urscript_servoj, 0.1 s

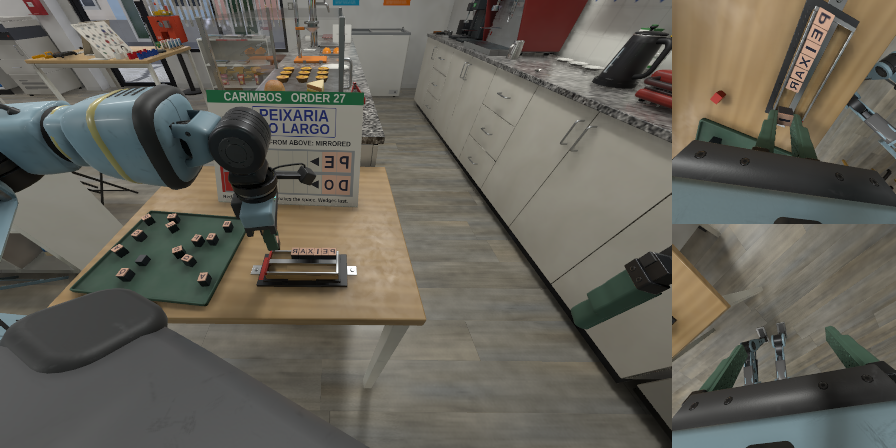R joints 139 52 -80 123 -68 104 -106, 400 -220 214, 0 0 -100, 0 -100 0, 110. L joints -41 119 76 123 97 -87 4, 432 273 91, 0 1 -100, -84 -54 0, 19. Torso joints 335. Base. Camera 212 33 438, 64 29 -71, 41 -91 0
servoj([2.4188, 0.9064, -1.3883, 2.1383, -1.1874, 1.8156, -1.8465]) # right
rq_move(0) # right
servoj([-0.7171, 2.0857, 1.3287, 2.1538, 1.6963, -1.5102, 0.0781]) # left
rq_move(211) # left
set_torso([0.335])
set_base([0.000, 0.000, 0.0000])

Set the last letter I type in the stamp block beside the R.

servoj([2.4132, 0.9066, -1.3912, 2.1407, -1.1920, 1.8113, -1.8460]) # right
servoj([-0.7610, 2.1223, 1.3559, 2.1317, 1.6815, -1.4979, -0.0489]) # left
rq_move(225) # left
set_torso([0.338])
